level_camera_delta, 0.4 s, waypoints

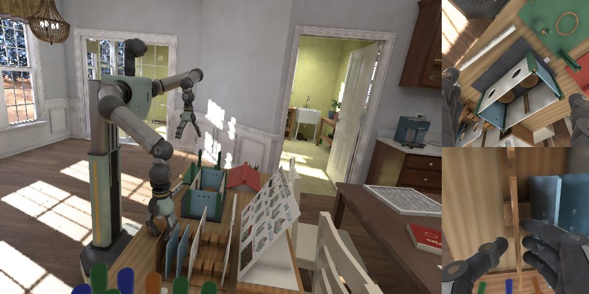R -168 564 784, 6 100 -2, 99 -6 -10, 16, tips 0 -18 145, 23 16 147, 0 16 146, -23 16 147. L -166 350 1475, 9 99 -14, 82 1 57, 126, tips 0 76 145, 23 -74 147, 0 -74 147, -23 -74 147. Base. Camera 709, 2 27 96, 100 -9 0

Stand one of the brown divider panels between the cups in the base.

R500500500500500500489t500505501i500492500m500493501r500492500 L500501500501500500500t500500500i500501500m500500500r500501500 B500500500
